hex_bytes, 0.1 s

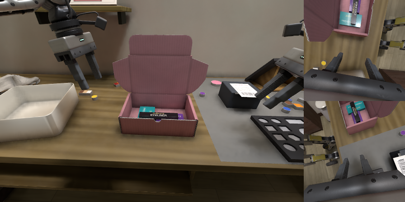R 289 181 300, -49 87 8, 15 0 99, 34. L -179 164 379, 20 98 -3, -15 0 -99, 67. Base. Head 3 32. Camera 329, 0 53 85, 100 0 0

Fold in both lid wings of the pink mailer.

86C8BF83180F8007E8A1B7F96F27F38118007ACA3E7FC7FF800800800
